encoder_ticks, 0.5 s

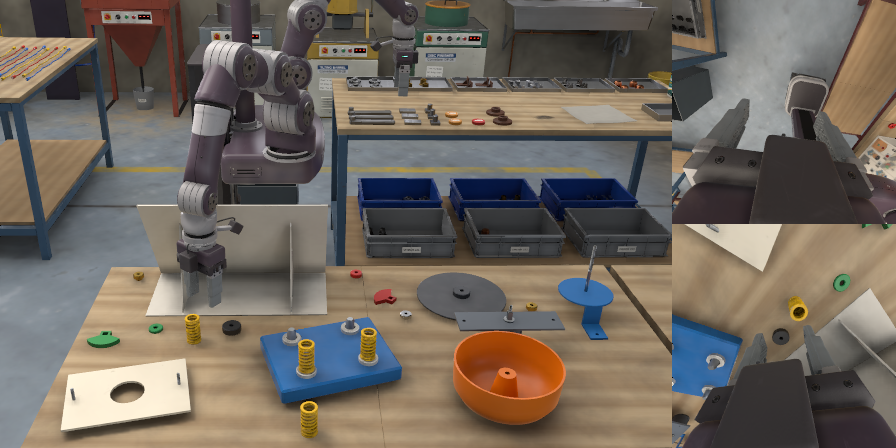R joints 115 42 18 95 -3 26 16, -116 -557 126, -2 2 -100, -79 62 2, 54. L joints 18 18 -2 114 0 50 -18, 398 301 333, 0 0 -100, 0 -100 0, 94. Torso joints 839. Base. Camera 96 -1803 914, 5 89 -45, 100 -4 2
3355,2527,2252,3125,2013,2340,2230,54,2258,2256,2029,3341,2048,2615,1838,94,839,0,0,2048

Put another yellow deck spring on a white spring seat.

3412,2577,2260,3090,2045,2311,2145,54,2257,2256,2029,3342,2048,2614,1839,94,839,0,0,2048
